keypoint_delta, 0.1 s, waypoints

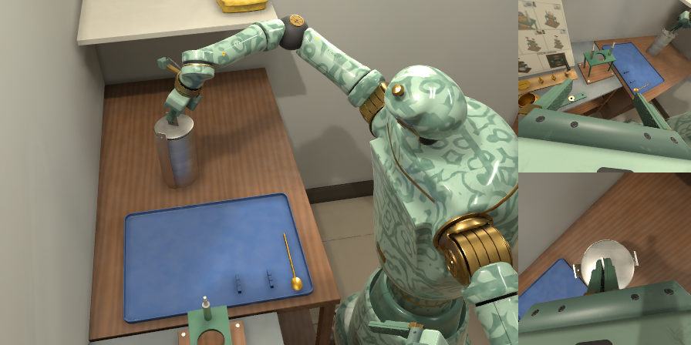R -251 885 1117, -44 88 17, 35 0 94, 3. L 158 807 386, -72 55 42, 45 -8 89, 110. Base. Camera 1112, -1 70 71, 100 2 0

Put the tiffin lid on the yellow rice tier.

R503517500492495505489496497 L500500500501500500501500501 B500500500
